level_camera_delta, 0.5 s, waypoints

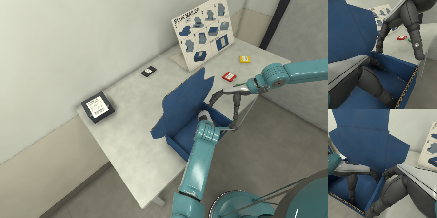R 197 582 382, -35 81 -47, -71 10 70, 96, tips 15 -12 123, 22 105 124, 7 105 126. L 151 646 347, 39 91 12, 29 0 -96, 96, tips 15 12 123, 23 -100 125, 4 -106 125. Base. Camera 675, -8 82 57, 100 10 0

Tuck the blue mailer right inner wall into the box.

R497499501498499498500t501501500i498499500m499500500 L500501501500501500500t500500500i504507502 B500500500
